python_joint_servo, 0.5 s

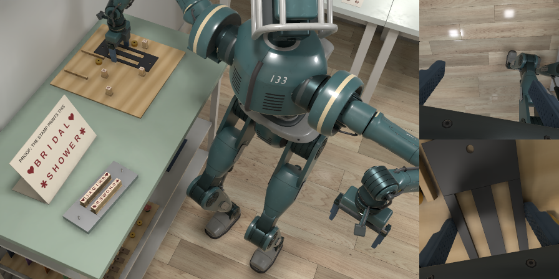R joints 45 116 -115 85 -45 33 13, 24 -677 21, -1 0 -100, -97 -26 1, 88. L joints -40 84 67 120 100 -115 27, 296 433 302, 0 0 -100, 0 -100 0, 110. Torso joints 380. Base. Camera 1044 499 1456, -50 -35 -79, -63 78 5
right.servo_j([0.780, 2.026, -2.004, 1.481, -0.781, 0.570, 0.229])
right.gripper.move(0.088)
left.servo_j([-0.703, 1.466, 1.170, 2.094, 1.742, -2.011, 0.474])
left.gripper.move(0.110)
torso.move(0.380)
base.move(0.000, 0.000, 0.000)

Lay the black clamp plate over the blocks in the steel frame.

right.servo_j([0.742, 2.075, -1.942, 1.516, -0.795, 0.602, 0.241])
right.gripper.move(0.078)
left.servo_j([-0.703, 1.465, 1.169, 2.094, 1.741, -2.011, 0.473])
